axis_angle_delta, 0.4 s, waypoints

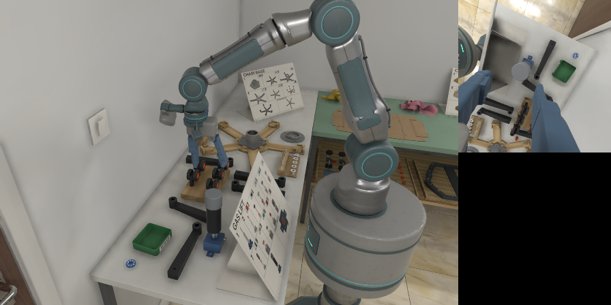R 539 -18 348, 0 0 -100, 99 -16 0, 72. Base. Camera 446 853 908, 0 -86 -52, -100 -1 1

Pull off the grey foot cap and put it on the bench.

position: -0.9 0.1 -8.2
base: 0.0 0.0 0.0
